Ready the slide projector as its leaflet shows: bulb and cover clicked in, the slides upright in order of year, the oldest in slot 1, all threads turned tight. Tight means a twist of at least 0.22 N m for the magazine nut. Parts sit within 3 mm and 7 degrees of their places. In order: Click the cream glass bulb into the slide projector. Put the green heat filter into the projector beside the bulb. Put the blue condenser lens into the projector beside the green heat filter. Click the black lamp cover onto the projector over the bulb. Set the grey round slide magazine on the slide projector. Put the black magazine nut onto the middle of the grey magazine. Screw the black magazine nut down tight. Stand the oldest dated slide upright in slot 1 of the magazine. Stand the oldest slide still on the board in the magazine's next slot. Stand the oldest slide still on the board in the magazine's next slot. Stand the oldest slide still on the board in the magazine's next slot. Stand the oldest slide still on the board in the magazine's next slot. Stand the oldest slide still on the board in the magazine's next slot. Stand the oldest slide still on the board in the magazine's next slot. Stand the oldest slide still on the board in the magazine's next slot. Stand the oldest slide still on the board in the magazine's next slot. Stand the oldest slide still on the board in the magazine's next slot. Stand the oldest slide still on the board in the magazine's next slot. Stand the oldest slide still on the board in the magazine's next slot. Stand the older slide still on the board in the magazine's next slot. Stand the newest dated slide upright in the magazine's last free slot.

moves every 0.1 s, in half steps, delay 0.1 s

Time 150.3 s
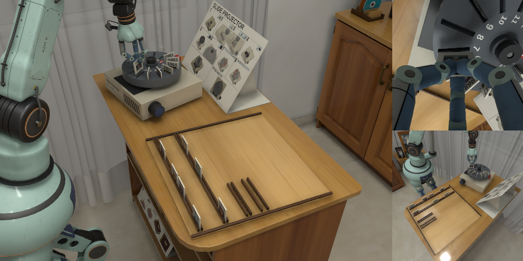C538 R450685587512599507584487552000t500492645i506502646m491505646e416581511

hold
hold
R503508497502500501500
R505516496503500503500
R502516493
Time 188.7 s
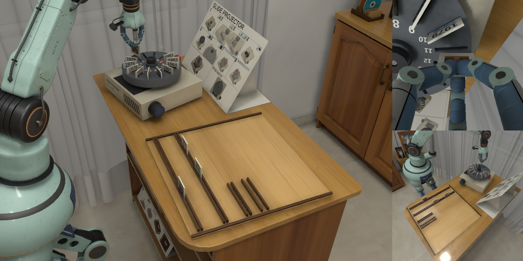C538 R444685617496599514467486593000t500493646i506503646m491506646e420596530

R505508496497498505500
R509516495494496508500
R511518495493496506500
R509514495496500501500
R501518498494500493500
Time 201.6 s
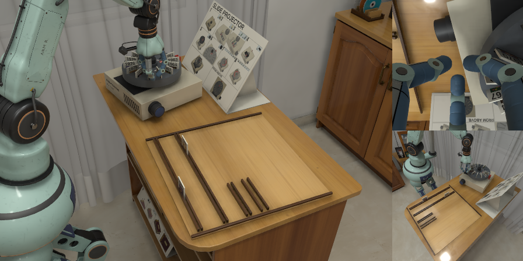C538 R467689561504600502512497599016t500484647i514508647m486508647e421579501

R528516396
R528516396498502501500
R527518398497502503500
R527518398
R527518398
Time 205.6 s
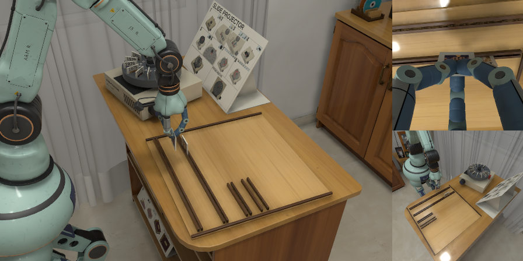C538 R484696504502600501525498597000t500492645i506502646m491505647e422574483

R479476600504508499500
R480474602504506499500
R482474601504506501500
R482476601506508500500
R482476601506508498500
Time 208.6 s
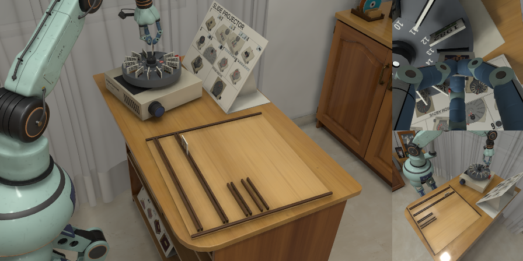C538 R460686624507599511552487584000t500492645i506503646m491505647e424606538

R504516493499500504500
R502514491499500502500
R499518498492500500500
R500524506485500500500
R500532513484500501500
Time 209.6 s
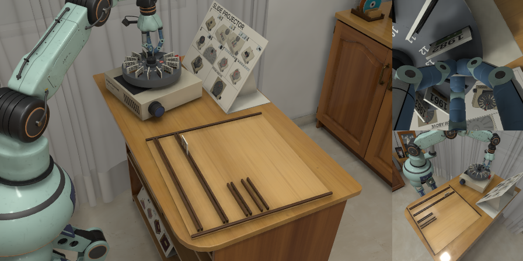C538 R460695625504600499553499585000t500492645i506502646m491505647e426619546

R500504500t500502499i497499498m504498498
Rt500499500i501500500m499501500
Rt500497500i503502500m497502500
R500500500t500496500i504502500m497502500
R500492500
R500478500t500498500i503502500m498501500
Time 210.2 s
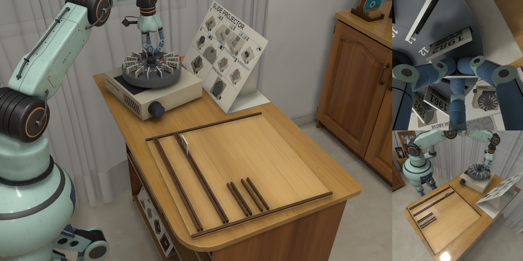C538 R460694625504600499553499585009t500488646i510504646m488507647e426619545

R501464496t500498501i503503501
R508452471500496500500t500498501
R518450441500492500500t500497501i502502501
R527466413501492502500i502502500m499500500
R531488399499490502500
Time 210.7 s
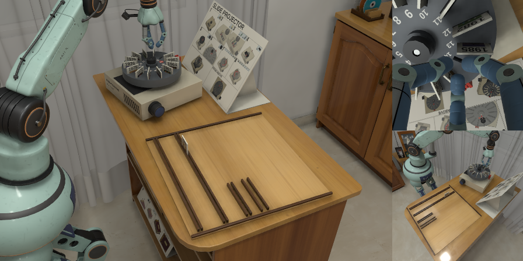C538 R464684613504600500549498587015t500485647i513507647m487508647e426605535

R532502395499490502500
R530508395498490501500
R530510395498488501500
R530510395499488502500
R530514395499490502500
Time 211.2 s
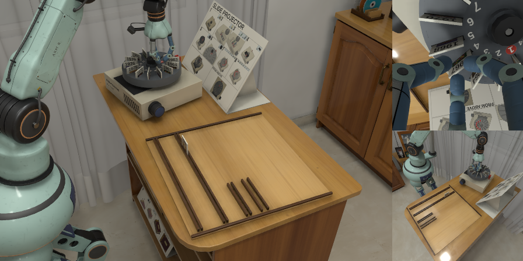C538 R472686585503600500539499592016t500484647i514508646m486508647e428589517

R531518397498490501500
R531522399498490501500
R531524399498490501500
R531526399498490501500
R531530397499490502500
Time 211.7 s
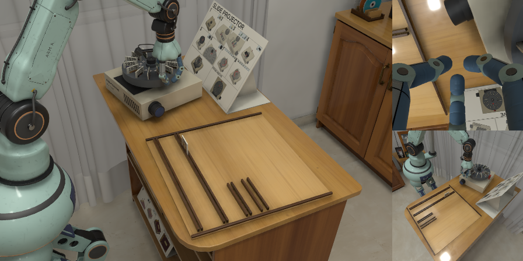C538 R481692557502600500530499595016t500484647i514508646m486508647e429583503

R529532398499490502500
R531532399498488501500
R530532402498490501500
R529534400498490501500
R528540402498490501500
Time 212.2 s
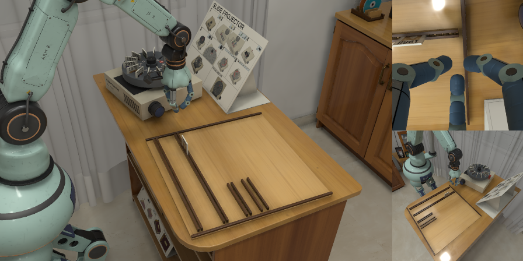C538 R489701530500600500521500598016t500484647i514508646m486508647e432582495

R525544414498492501500
R518542441498494501500
R511534466
R504518486499498498500
hold
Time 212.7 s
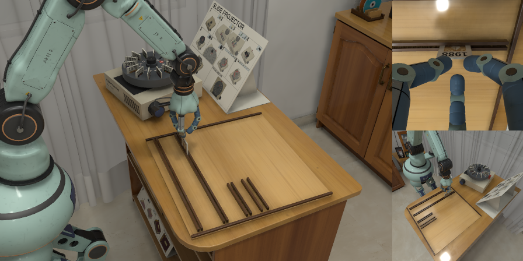C538 R493710515499600500516500599016t500484647i514508646m486508647e438584492

R500500500
hold
R500502500
R498516499
R495530497498500501500t500506500i496498500m505497500
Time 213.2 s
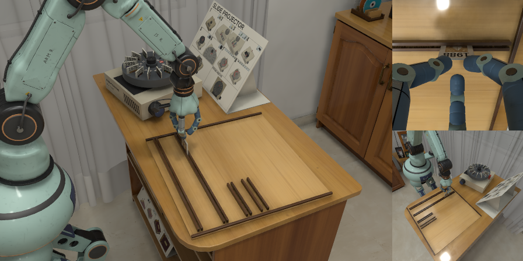C538 R493712515500600500516500599016t500484647i514508646m486508647e439585492

R497534497
R499528498t500506500i496498500m505497500
R500518500t500506500i496497500m505497500
Rt500501500i496497500m501500499
R500502500i496497500
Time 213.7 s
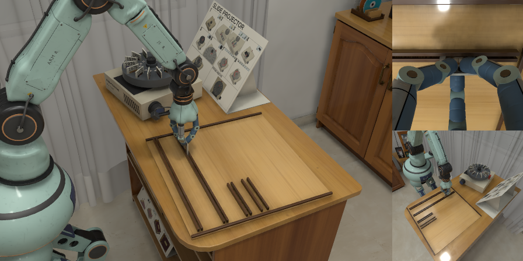C538 R492718515500600499516501599004t500492647i509505647m490506648e442587494

R500498500i495498500
R500486500t500504499i497499499m505497498
R499468504t500508496i493497495m511494495
R496446522502504499500t500511494i488494491m515491491
R490432545502510499500t500511494i486493491m516491491
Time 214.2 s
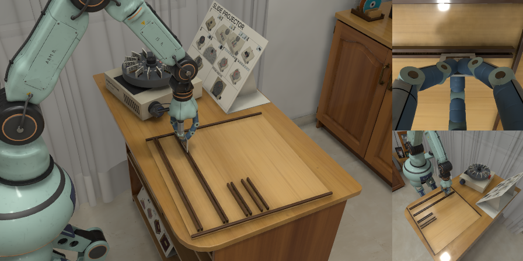C538 R492711517500600500517500599001t500493646i507503646m491505647e438584493

R484434567502516499500i487493492m515491491
R482444580501518498500
R480450589501520498500
R479456594503520497500
R479460594503520497500
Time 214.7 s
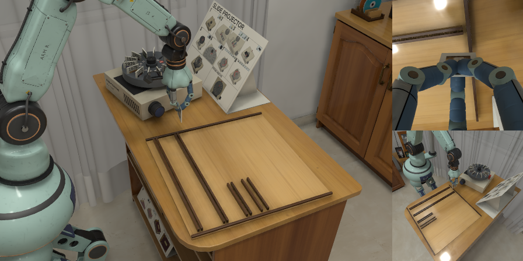C538 R487696538503600500533499594000t500493646i506503646m491505647e430581496

R479460594504522499500
R479460594504522499500
R479460594506522498500
R477462594506522498500
R478464596503520497500
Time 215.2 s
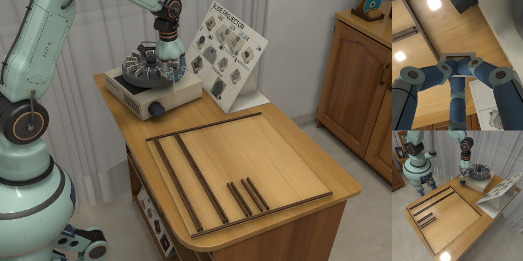C538 R481685564505600503552495585000t500493646i506503646m491505647e427582504

R479468598503520497500
R479474598506522498500
R477478600506524498500
R477482600506522498500
R477488600505522496500
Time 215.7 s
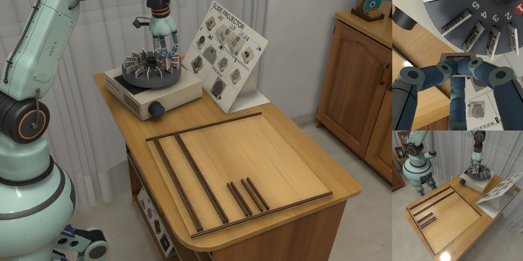C538 R475678591508600504568492573000t500493646i506503646m491505647e427589517

R477492600505522496500
R478496602506522498500
R477502600506522498500
R481516591506520498500
R483532576506518498500m515490490
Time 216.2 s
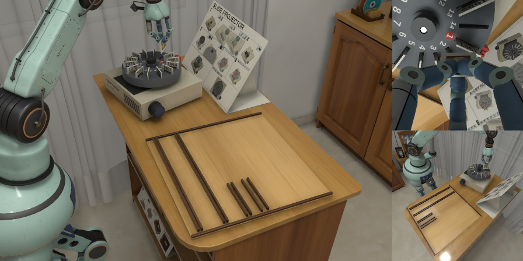C538 R469678617511599505581488557000t500493646i506503646m491505647e426604535

R490538545
R496536516
R500520500
R501506498502500499500
hold
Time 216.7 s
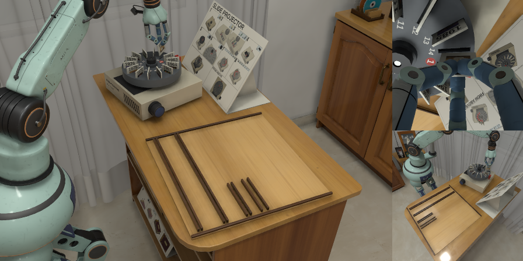C538 R468685623512599507584486553000t500493646i506503646m491505647e426610539

hold
R501508498501500504500
R503516495502502508500
R500518492
R498516492499500504500
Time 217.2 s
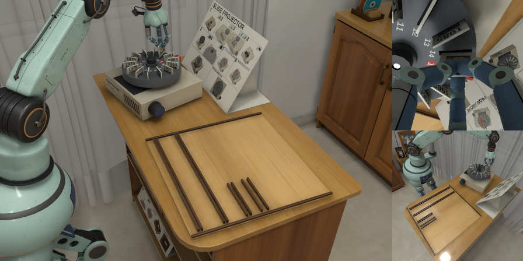C538 R468688622509599508585489552000t500493646i506503646m491505647e427610539

R499518498493500506500
R504524505487500506500
R505530511485500506500
R505530511487500506500
R504520507
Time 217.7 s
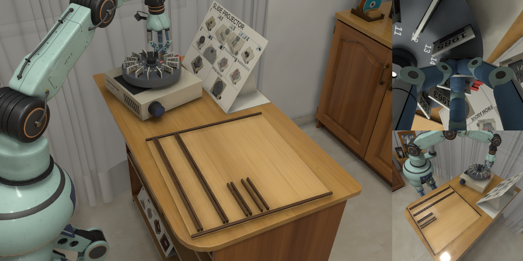C538 R469694623503600498585498553000t500493646i506503646m491505647e430623546

hold
hold
R500502500t500507496i490495494m512492493
R500504500t500502499i497498498m504497498
Rt500499500i501501500m499500500
R500502500t500497500i503502500m497502500
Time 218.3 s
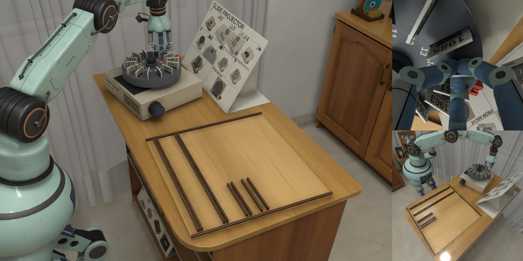C538 R469695623503600497585499553001t500492646i507503646m491505647e430624546

R500500500t500495500i504503500m496502500
R500494500t500493500i505503500m496503499
R500480500m497502499
R498464499i503502501m499500500
R488440493m501499500
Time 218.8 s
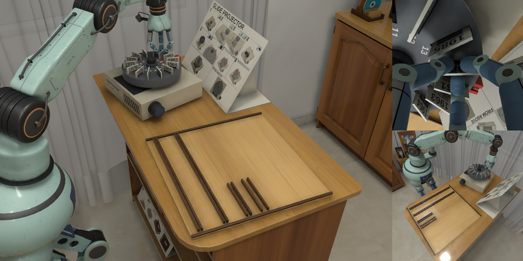C538 R469692623503600497585499553014t500485646i512506646m486508646e430623546

R475422486501500502500t500494500i506504500m495503500
R457418475t500482500i516510500m485509500
R442426465501500502500t500471500i525515500m475515500
R430432460501500502500t500465500i531518500m469518500
R427434457501500504500t500463500i534519500m467519500
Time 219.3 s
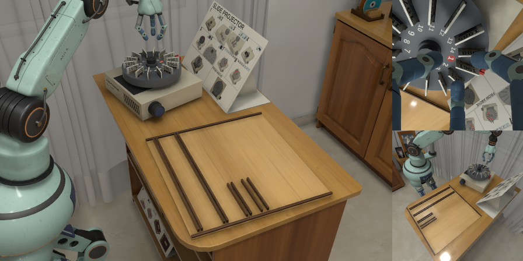C538 R458673617502600498585499553058t500461647i531518647m468518647e423603536

R429436458501500504500t500471500i529517500m471516500
R434442461i518511499
R450456471501500502500t500491499
R467472480
R485488492
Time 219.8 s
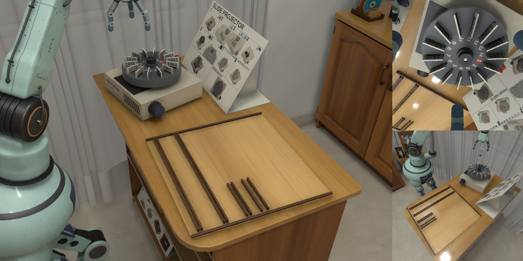C538 R442658607501600500585499553133t500425647i564537647m435537647e415589524

Rt500499500
Rt500501500
R500500500t500501500
hold
hold
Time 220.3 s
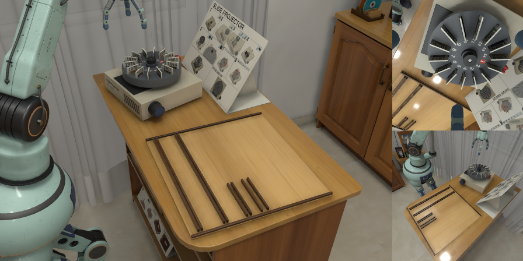C538 R440657607500600500585500553134t500425646i565538647m435537647e415588523

hold
hold
hold
hold
hold
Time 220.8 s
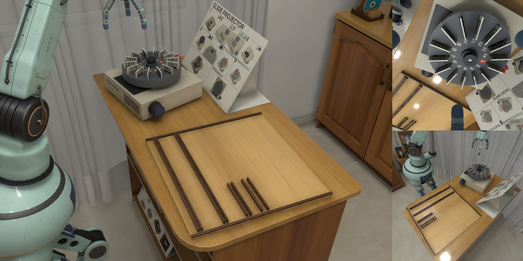C538 R440657607500600500585500553134t500425646i565538647m435537647e415588524

done
